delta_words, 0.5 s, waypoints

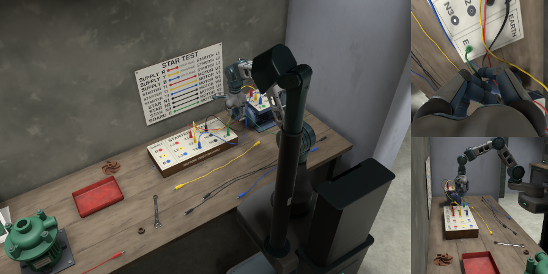R 74 1102 1354, 0 100 0, 63 0 78, 0, tips 0 21 128, 8 0 156, 0 -19 96, -7 0 155. Base. Camera 2006, -4 67 74, 100 7 0

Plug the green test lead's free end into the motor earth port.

R right 34 up 38 near 42 tipaway 0t500507492i496500497m500495501r504500498 B500500500
